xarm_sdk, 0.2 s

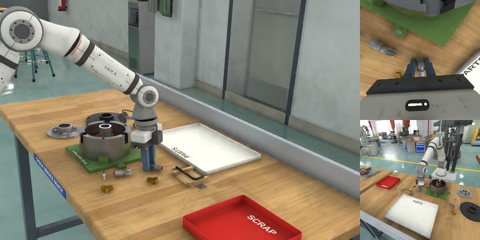R 609 -74 14, 5 -6 -100, 83 56 0, 24. Camera 98 -1075 580, 49 80 -35, 86 -51 4
arm.set_servo_cartesian([609.3, -74.5, 13.5, 179.8, 4.5, 124.0])
arm.set_gripper_position(184)

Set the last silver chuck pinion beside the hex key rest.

arm.set_servo_cartesian([607.3, -71.0, 40.3, 179.8, 4.6, 124.0])
arm.set_gripper_position(246)
